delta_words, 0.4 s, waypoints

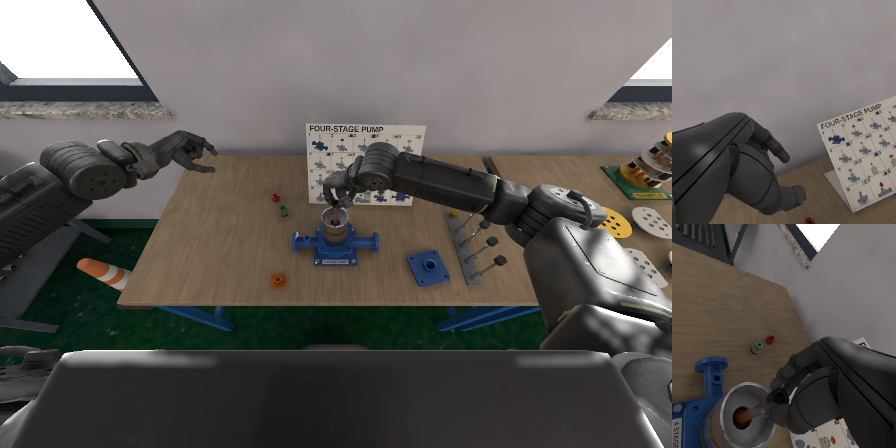R -3 472 370, -4 100 -4, -71 0 71, 13, tips 13 25 104, 20 49 105, 5 52 104, -9 36 48, -18 35 43. L -279 346 391, 50 81 30, 0 34 -94, 17, tips 13 -19 104, 13 -60 105, 6 -36 62, -8 -34 56, -18 -33 50. Base. Head 0 57. Camera 1537, 0 84 54, 100 0 0

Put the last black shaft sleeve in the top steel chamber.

R down 14 tipnear 1 tipleft 1 close 13t501511497i500494498m500496498r500501499l500501499 L right 0 tipaway 0 open 1t500500500i500499500m500500500r500500500l501501500 B500500500
